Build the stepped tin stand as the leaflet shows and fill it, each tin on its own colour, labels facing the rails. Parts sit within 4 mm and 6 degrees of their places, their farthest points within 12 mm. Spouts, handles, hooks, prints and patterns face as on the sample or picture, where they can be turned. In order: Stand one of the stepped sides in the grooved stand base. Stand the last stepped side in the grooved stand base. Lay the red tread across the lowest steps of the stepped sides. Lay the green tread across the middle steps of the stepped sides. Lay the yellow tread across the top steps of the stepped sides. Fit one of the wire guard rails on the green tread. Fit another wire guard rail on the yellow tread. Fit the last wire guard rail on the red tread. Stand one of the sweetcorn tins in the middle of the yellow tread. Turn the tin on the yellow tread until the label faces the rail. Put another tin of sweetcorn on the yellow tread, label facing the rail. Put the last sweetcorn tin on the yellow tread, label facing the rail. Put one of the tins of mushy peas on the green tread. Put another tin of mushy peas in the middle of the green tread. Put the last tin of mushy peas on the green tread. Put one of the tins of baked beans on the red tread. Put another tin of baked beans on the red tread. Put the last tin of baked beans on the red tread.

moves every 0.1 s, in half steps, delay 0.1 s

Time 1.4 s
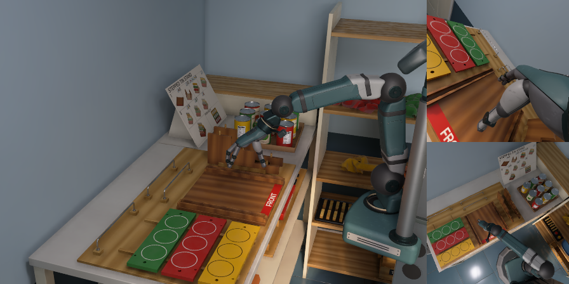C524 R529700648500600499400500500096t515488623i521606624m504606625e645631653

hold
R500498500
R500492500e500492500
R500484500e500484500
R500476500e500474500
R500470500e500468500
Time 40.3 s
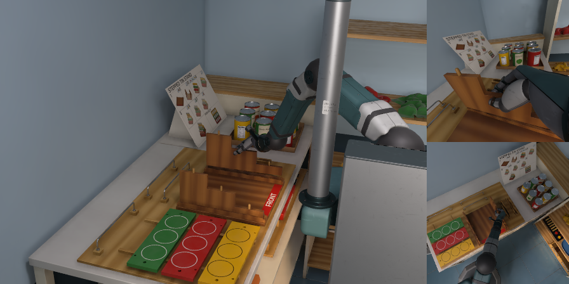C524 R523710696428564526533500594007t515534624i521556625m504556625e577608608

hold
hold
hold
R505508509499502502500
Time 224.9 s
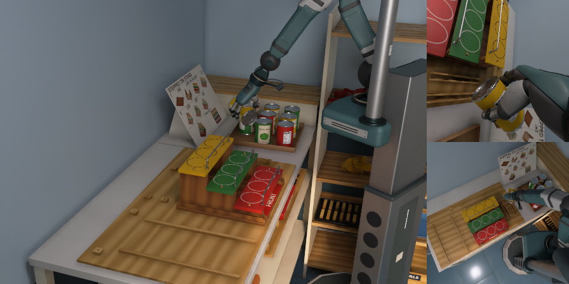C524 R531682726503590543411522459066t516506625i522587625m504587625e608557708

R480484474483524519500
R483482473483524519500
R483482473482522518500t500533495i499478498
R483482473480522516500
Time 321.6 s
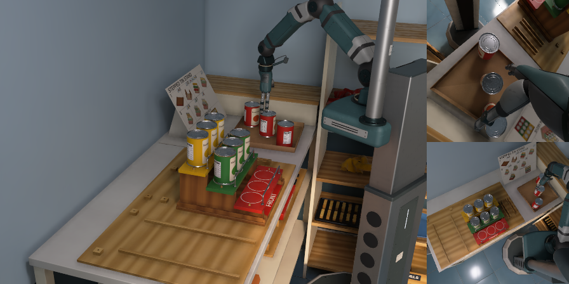C524 R565696816519580557474560424096t521487623i527641599m504645609e603583754

hold
hold
R500522500500502500500
R503546499
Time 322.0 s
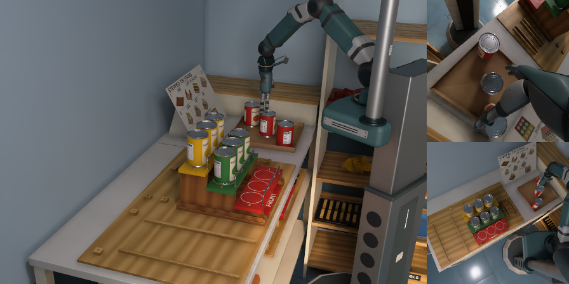C524 R565696816519580557474560424096t521487623i527641599m504645609e602584755

R502560501500502500500
R500564500
R500564500
R500560500
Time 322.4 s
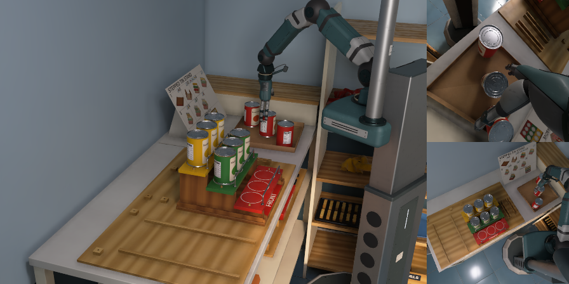C524 R565709816520580556473560425096t521487623i527641599m504645609e599591759

R501548503
R503536503
R501518503
hold
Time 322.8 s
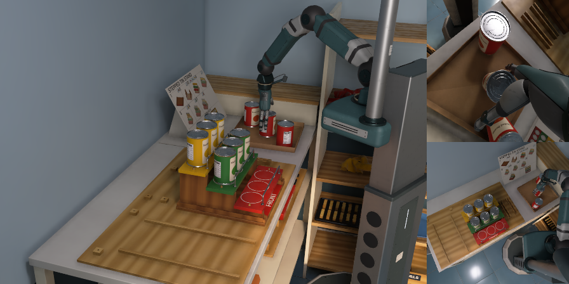C524 R566719816520580556473560425096t521487623i527641599m504645609e598597761

hold
R501500498
Rt500506502i498495506m500491507
Rt498511502m500488508
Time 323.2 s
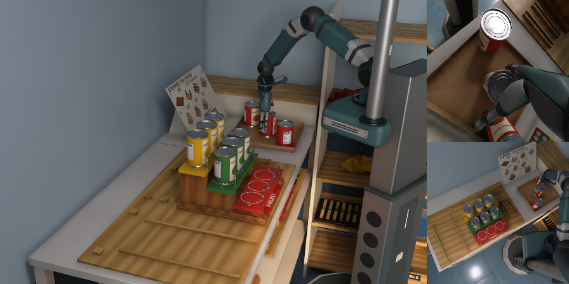C524 R566719816520580557473560425096t520488623i526641600m504643611e598596761

Rt497523504i498493507
Rt497533503i498490509
Rt500534502i499490509
Rt504533498i499490507
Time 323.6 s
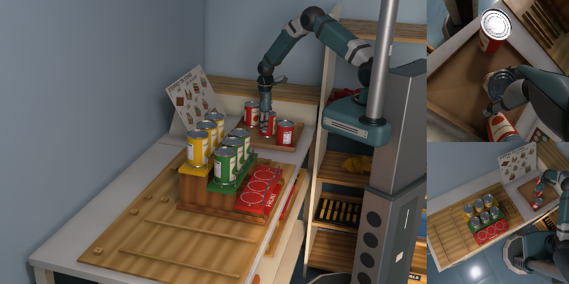C524 R566719816520580557473560425095t517521628i524629611m504633617e598596761

Rt505526496i499491506
Rt505526494
Rt504526492i499494504
Rt503526492
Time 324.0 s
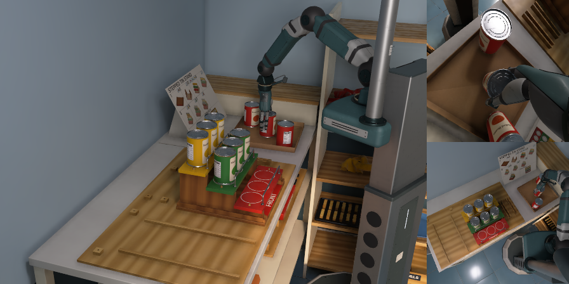C524 R566719817520580557473560425084t521532627i524629612m504633617e598596761

Rt501528491i499494504
Rt500526492
Rt499526492
R500500500
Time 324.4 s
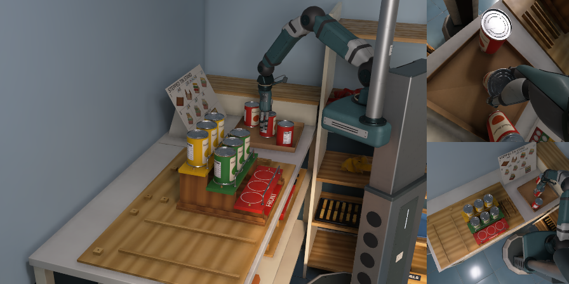C524 R566718817520580557473560425083t519534627i523630610m504633617e598596761

R500486500
R498468499
R498438499
R501414498
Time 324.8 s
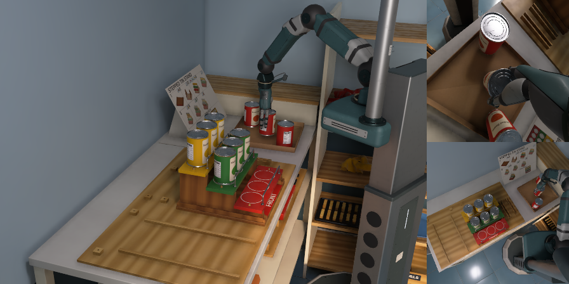C524 R565712817520580557473560425083t517535627i524631610m504634617e599592759

R502404496
R499406491
R501412472
R501418451500502500500
